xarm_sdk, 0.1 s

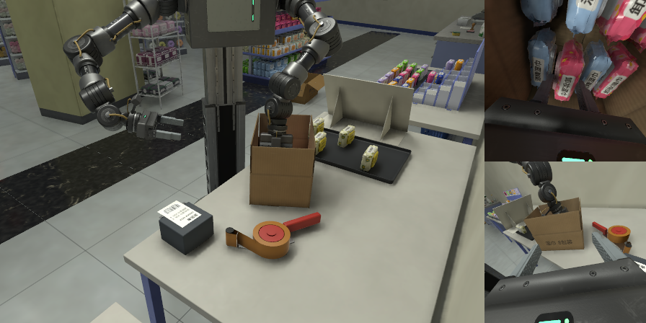R 524 -282 1047, 18 96 -21, 98 -18 0, 99. L 583 32 888, 28 -12 -95, 38 92 0, 44. Base. Camera 1537 -342 1494, -84 23 -49, 26 97 0
right.set_servo_cartesian([523.7, -282.4, 1046.9, -179.6, -77.8, 79.1])
right.set_gripper_position(761)
left.set_servo_cartesian([582.7, 32.0, 887.7, -179.9, 17.8, 157.5])
left.set_gripper_position(339)
base.move(0.0, 0.0, 0.0)

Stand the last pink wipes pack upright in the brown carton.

right.set_servo_cartesian([523.5, -282.6, 1046.9, -179.6, -77.8, 79.2])
left.set_servo_cartesian([581.7, 31.3, 878.5, -180.0, 18.1, 157.5])
left.set_gripper_position(455)
base.move(-0.1, 0.0, 0.0)
